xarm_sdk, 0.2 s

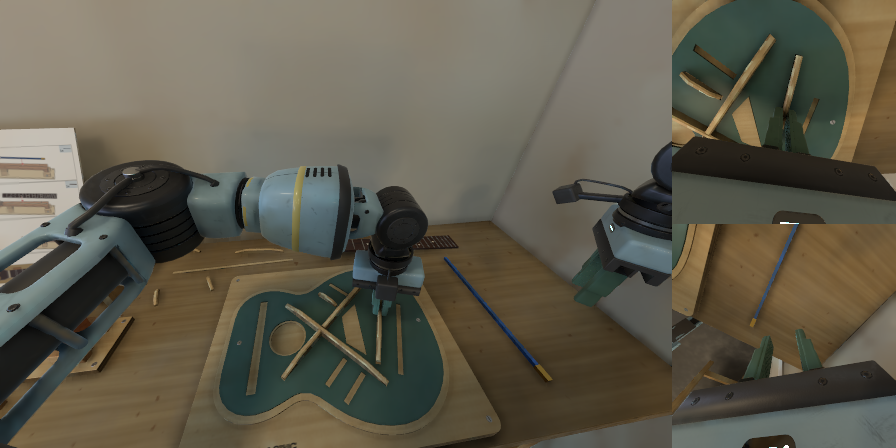R 503 -332 125, 0 0 -100, 88 -47 0, 33. L 486 -25 26, -2 0 -100, -1 -100 0, 6. Base. Camera 208 15 411, 81 14 -57, 17 -99 0
right.set_servo_cartesian([503.4, -332.3, 125.2, 179.9, -0.3, 62.2])
right.set_gripper_position(254)
left.set_servo_cartesian([485.5, -25.1, 26.1, 179.8, 1.0, -0.6])
left.set_gripper_position(45)
base.move(0.0, 0.0, 0.0)

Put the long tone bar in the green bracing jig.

right.set_servo_cartesian([503.3, -332.2, 125.1, 179.9, -0.3, 62.2])
left.set_servo_cartesian([485.5, -25.1, 22.1, 179.8, 1.0, -0.5])
left.set_gripper_position(0)
